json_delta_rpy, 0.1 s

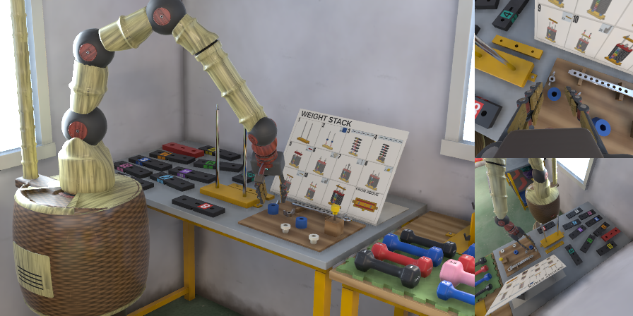R 431 -389 786, 46 17 -87, 35 -94 0, 50. Base. Camera -1257 -1561 1562, 75 58 -30, 62 -79 1

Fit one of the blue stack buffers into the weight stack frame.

{"arm": {"position": {"x": 0.2, "y": -0.2, "z": -6.1}}}
